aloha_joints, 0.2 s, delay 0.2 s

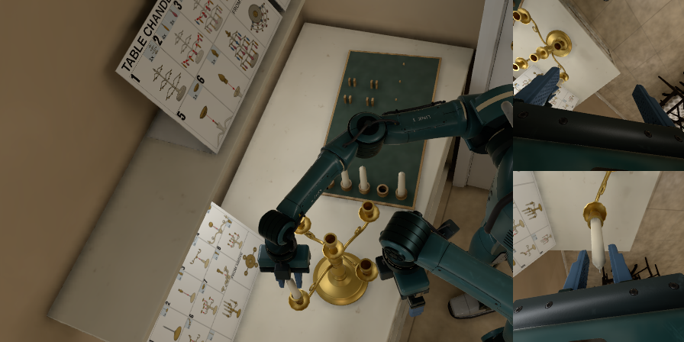R joints 100 6 -94 45 -73 83 147, 617 -24 332, 7 23 -97, -95 31 0, 30. L joints 153 21 -120 78 -35 103 -133, 399 122 581, 0 0 -100, 0 100 0, 110. Torso joints 495. Base. Camera 525 443 1626, 7 -52 -85, -95 22 -21
[2.671, 0.373, -2.101, 1.368, -0.605, 1.789, -2.320, 1.00, 1.752, 0.112, -1.647, 0.787, -1.266, 1.451, 2.561, 0.27, 0.495, 0.000, 0.000, 0.000]

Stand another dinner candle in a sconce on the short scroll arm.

[2.671, 0.370, -2.100, 1.365, -0.604, 1.790, -2.320, 1.00, 1.831, 0.296, -1.597, 1.034, -1.224, 1.513, 2.549, 0.35, 0.495, 0.000, 0.000, 0.000]
